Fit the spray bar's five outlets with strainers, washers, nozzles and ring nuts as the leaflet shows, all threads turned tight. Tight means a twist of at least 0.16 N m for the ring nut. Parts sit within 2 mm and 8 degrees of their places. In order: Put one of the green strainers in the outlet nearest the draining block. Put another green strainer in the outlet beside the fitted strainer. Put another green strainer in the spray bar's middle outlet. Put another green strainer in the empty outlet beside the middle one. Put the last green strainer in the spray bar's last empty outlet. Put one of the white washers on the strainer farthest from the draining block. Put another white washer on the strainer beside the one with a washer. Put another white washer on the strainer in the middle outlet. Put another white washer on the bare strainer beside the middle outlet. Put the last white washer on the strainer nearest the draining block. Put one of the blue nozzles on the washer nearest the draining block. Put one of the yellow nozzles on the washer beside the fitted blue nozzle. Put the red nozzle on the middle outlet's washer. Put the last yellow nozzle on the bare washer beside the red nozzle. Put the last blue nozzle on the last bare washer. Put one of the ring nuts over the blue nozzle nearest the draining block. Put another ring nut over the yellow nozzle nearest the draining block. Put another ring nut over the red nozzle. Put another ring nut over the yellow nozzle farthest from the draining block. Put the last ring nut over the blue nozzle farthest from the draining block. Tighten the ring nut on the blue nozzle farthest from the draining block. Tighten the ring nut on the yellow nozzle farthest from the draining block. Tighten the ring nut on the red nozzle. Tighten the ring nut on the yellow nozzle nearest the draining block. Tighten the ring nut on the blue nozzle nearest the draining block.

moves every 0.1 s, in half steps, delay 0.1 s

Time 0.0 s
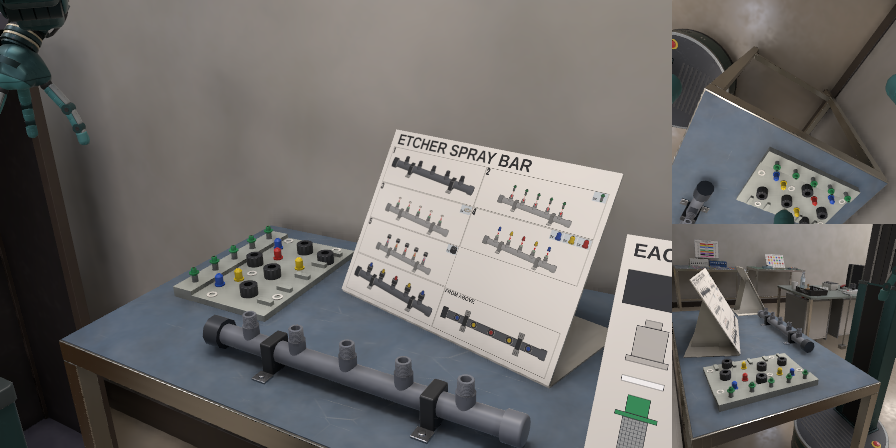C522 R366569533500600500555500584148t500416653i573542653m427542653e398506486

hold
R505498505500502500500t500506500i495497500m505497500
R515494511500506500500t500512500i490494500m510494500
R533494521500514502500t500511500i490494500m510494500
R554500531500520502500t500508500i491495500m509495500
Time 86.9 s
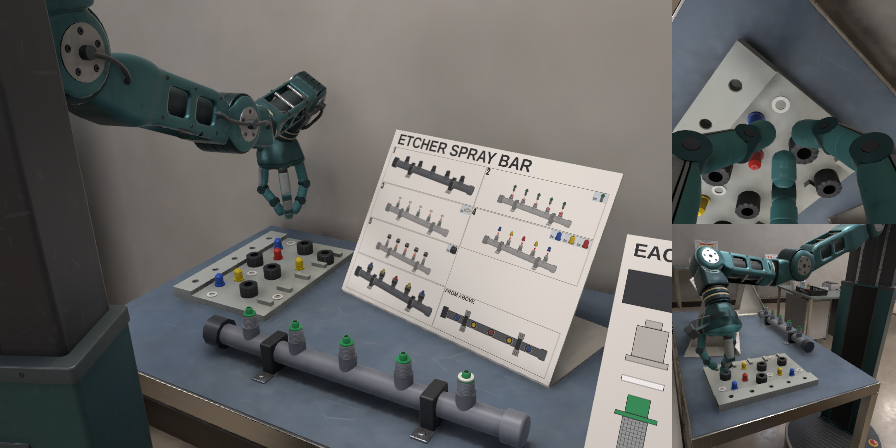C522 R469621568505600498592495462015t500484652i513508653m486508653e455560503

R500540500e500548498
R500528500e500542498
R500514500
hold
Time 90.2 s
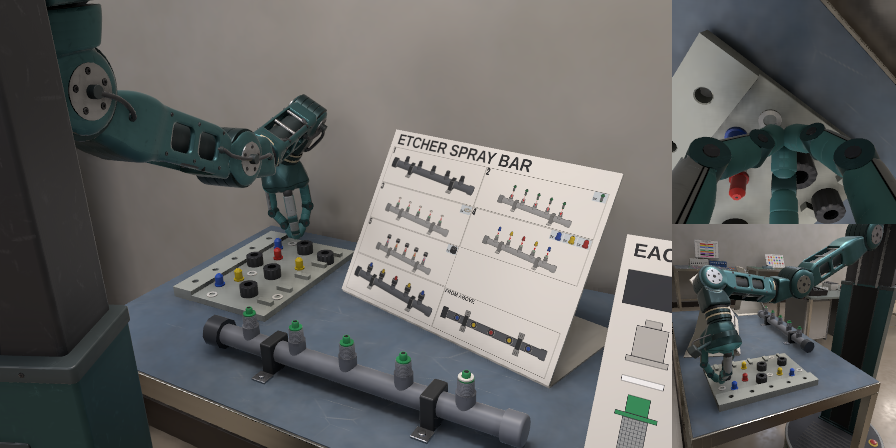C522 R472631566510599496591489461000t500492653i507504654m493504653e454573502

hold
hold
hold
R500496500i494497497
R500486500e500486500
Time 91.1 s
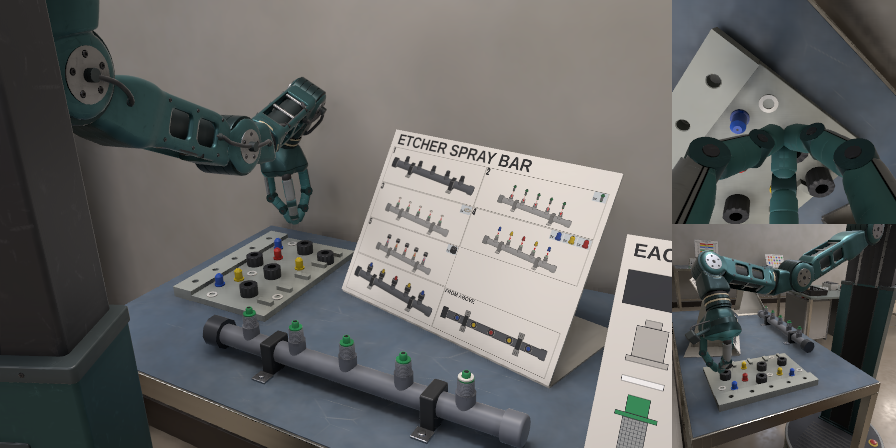C522 R472623566510599496591489461000t500492653i507504654m493504653e454567502

R500448500t500504498m506497497e500454500
R500456500e500456500
R500458500e500456500
R500456500e500456500
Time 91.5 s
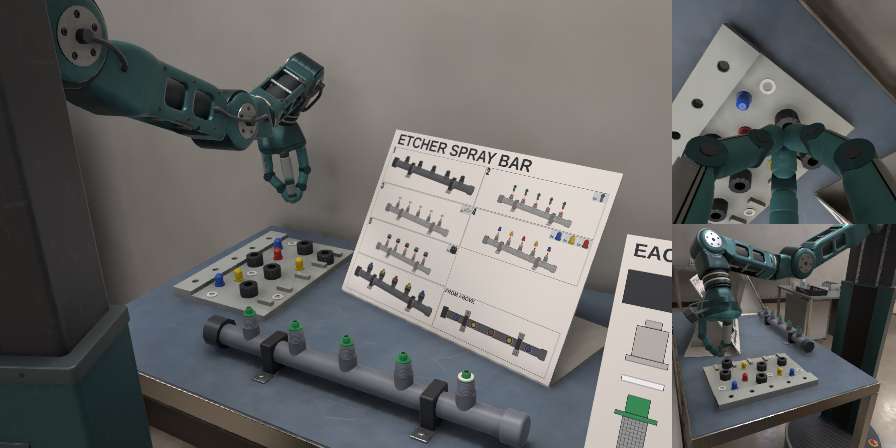C522 R472613566510599496591489461000t500492653i507504654m493504653e454558502

R500458500e500456500
R500462500e500456500
R500474500e500462500
hold
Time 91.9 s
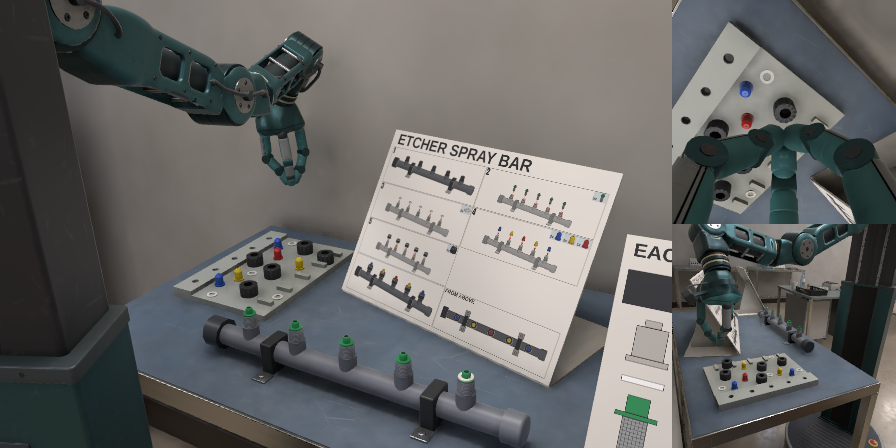C522 R472602566510599496591489461000t500492653i507504654m493504653e454548502

hold
Rm505497497
hold
Ri495497497
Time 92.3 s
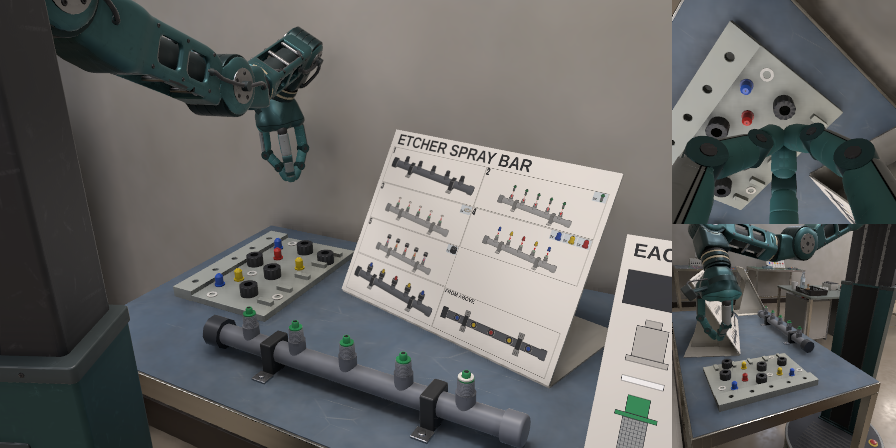C522 R472601566510599496591489461000t500492653i507504654m493504653e454546502

R500498500500498500500
R502504502503492497500t500501499i498499498m502499498
R506514507508486492500t500495499i504503499m496502499
R511526512515474484500t500492500i508505500m493504500
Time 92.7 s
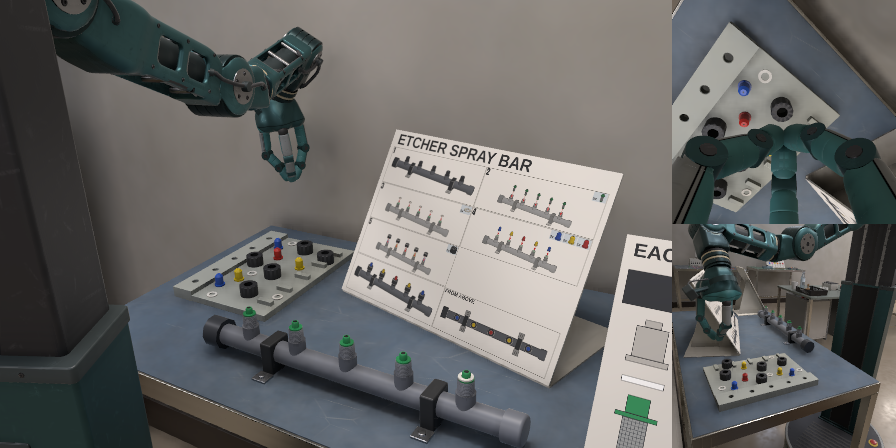C522 R473602566512599498593488464000t500491652i507504653m493504653e454546502

R516536517521462477500t500493500i508505500m493504500
R517540523526448470500i505503500
R514540528529436463500m498501500
R509534531530426459500
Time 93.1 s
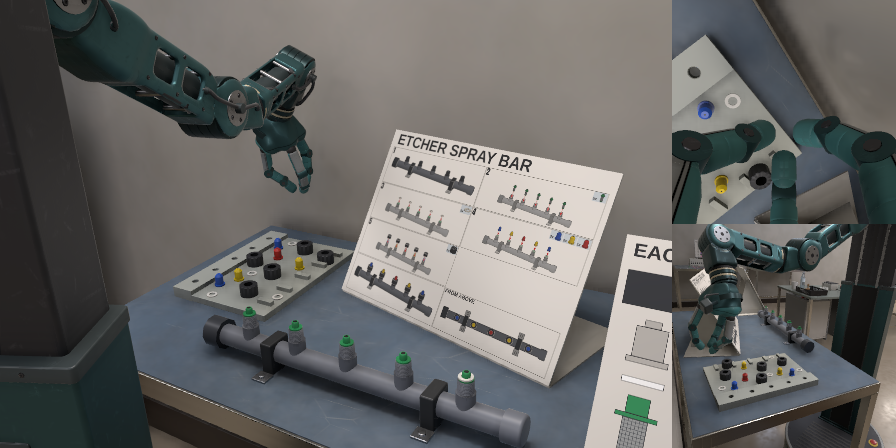C522 R476609571527594521596474492016t500484652i515508653m486508652e451553498

R501528533529420457500
R491520533527418455500i499500500
R482512529523416456500t500501500i499499500m501500500
R473506525517414455500
